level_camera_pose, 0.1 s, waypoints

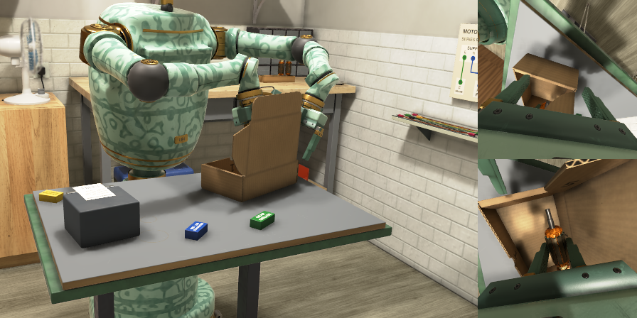R 73 336 1284, 26 94 -24, 69 -35 -64, 34. L 156 351 1358, -38 90 -22, 73 15 -67, 103. Base. Camera 453, 1 27 96, 100 -4 0
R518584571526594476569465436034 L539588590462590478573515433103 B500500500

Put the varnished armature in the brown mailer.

R520600569525594476568465436000 L539588590462590478573514433103
